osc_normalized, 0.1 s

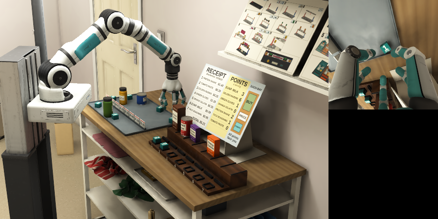R 540 407 110, -1 -1 -100, 78 -62 0, 67, tips 0 -42 146, 39 -13 147, 24 33 146, -24 33 147, -39 -13 147. Base. Camera 746 -1948 1003, -10 93 -36, 99 10 0

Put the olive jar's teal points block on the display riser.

[0.007, 0.024, -0.078, -0.001, -0.003, 0.025, 0.15, 0.000, 0.000, 0.000, 0.000, 0.000, 0.000, 0.000, 0.000, 0.000, 0.000, 0.000, 0.000, 0.000, 0.000, 0.000, 0.000, 0.000, 0.000]
